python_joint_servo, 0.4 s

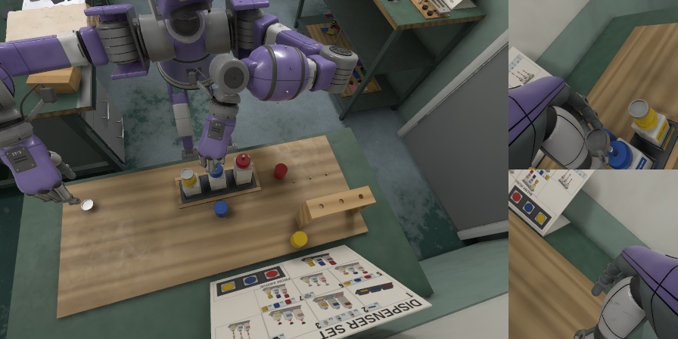R joints 150 77 -90 112 91 -79 26, 489 -316 239, 0 1 -100, 98 18 0, 32, tips 15 15 124, 15 79 125, 7 44 74, -10 40 66. L joints 134 33 -77 118 78 -83 57, 467 -1 201, -2 2 -100, -86 50 3, 25, tips 15 -26 124, 24 -66 126, 6 -66 125, -10 -42 56. Torso joints 345. Base. Camera 767 -14 766, -39 17 -90, 26 96 7
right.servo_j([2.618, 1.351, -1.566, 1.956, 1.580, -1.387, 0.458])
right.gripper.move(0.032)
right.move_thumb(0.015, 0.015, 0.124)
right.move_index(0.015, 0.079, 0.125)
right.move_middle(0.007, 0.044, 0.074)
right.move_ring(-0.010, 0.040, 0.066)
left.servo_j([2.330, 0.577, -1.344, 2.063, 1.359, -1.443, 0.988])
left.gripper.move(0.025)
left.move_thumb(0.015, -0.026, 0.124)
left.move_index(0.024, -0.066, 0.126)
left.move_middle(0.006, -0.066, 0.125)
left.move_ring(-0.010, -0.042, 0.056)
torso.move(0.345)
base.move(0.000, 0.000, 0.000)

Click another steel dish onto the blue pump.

left.servo_j([2.317, 0.569, -1.354, 2.048, 1.362, -1.446, 0.979])
left.gripper.move(0.010)
left.move_thumb(0.017, -0.048, 0.118)
left.move_index(0.022, -0.054, 0.122)
left.move_middle(0.005, -0.055, 0.121)
